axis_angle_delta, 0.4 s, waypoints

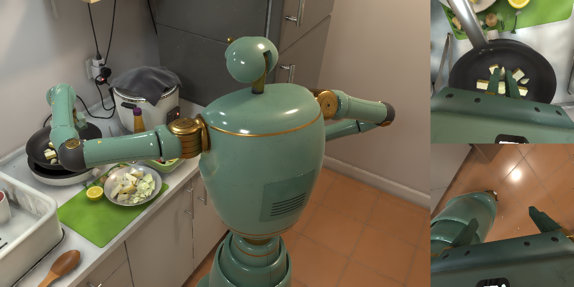R 182 -320 711, 0 0 -100, 0 -100 0, 110. L 412 548 987, -1 0 -100, -16 99 0, 14. Base. Camera -798 551 1869, 71 -33 -61, -41 -91 1

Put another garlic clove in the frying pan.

right position: 0.0 0.0 0.0
left position: 0.0 1.7 -1.9; rotation: 0.59 -0.24 0.77 0.8; gripper: 1.1
base: 0.0 0.0 0.0
